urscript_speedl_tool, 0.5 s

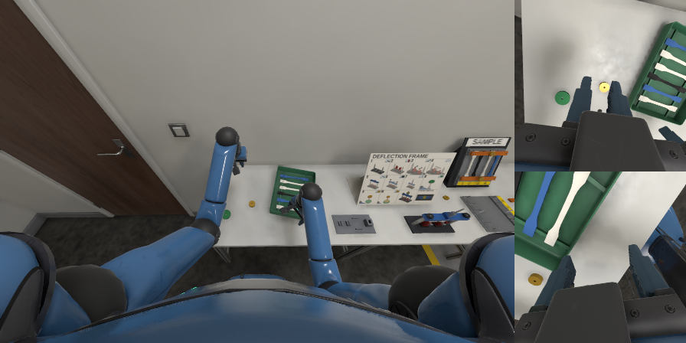R 179 773 310, -6 100 2, 54 5 -84, 72. L -85 622 496, 7 96 27, 100 -7 -2, 24. Base. Head 0 54. Camera 897, 0 81 59, 100 0 0

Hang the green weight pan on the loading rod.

speedl(in_tool([-0.081, -0.073, 0.019, 0.06, -0.05, -0.73]), a=5) # right
rq_move(59) # right
speedl(in_tool([0.025, -0.020, -0.025, 0.00, 0.05, 0.01]), a=5) # left
rq_move(189) # left
set_base([0.000, 0.000, 0.000])
set_head([0.00, 0.00])
